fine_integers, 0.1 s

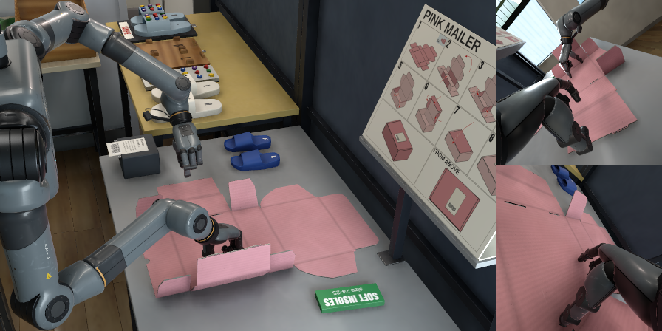R 475 -73 15, 9 -8 -99, 84 54 3, 73, tips 17 -15 120, 29 103 124, 6 44 75, -13 40 67. L 467 269 60, 1 -17 -98, -8 98 -17, 33, tips 17 -12 110, 27 -79 112, 6 -44 75, -13 -40 67. Base. Camera 154 -1181 1053, 27 79 -55, 95 -32 1
47543,-7299,1512,14534,26537,-418,7261,1668,-1544,12036,2878,10325,12406,560,4409,7507,-1306,3974,6652,46671,26922,6017,-1275,31203,-2723,3287,1749,-1234,11020,2688,-7950,11205,560,-4394,7482,-1312,-4040,6662,0,0,0

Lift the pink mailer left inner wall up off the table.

47286,-7522,-132,14623,26567,-574,5769,2171,-746,12238,2781,8953,12692,560,4401,7506,-1312,3995,6668,46732,28076,3903,-1265,31273,-2676,3245,1747,-1239,10941,2655,-7965,11207,560,-4413,7436,-1314,-4039,6671,-3,0,-7
